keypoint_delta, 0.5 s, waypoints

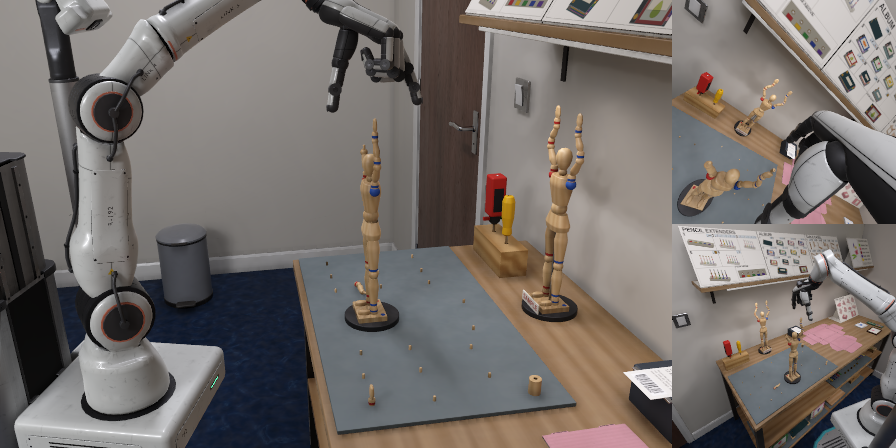R 67 202 1189, 5 99 -13, 100 -5 -1, 95, tips 21 -12 176, 21 146 177, 9 62 106, -14 57 94, -30 56 85. Camera 697, -1 35 94, 100 3 0

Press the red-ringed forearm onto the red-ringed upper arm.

R499490501514500500487501499t500510500i500487501m500500500r500500499l500500500
